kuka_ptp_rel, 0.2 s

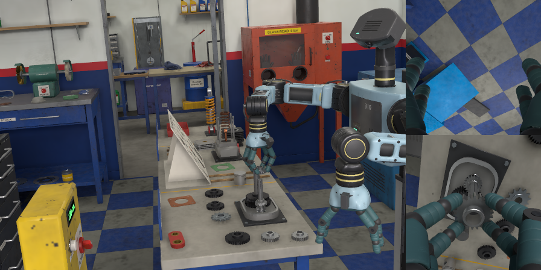R joints 95 44 -91 111 94 -91 54, 434 -139 980, 0 0 -100, 97 23 0, 23, tips 19 -19 130, 19 20 131, -19 18 131, -19 -18 130. L joints 66 88 -58 97 -90 98 149, 413 491 1001, 0 0 -100, -77 64 0, 110, tips 19 63 131, 19 -63 131, -19 -63 131, -19 63 131. Torso joints 691. Base. Camera 890 1454 1517, -16 -96 -24, -98 18 -7

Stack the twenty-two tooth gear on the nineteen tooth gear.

R: PTP_REL {A1 -1.09, A2 -0.12, A3 -0.81, A4 0.02, A5 -1.42, A6 0.86, A7 -1.82}
R: GRIP(7.9)
L: GRIP(110.3)
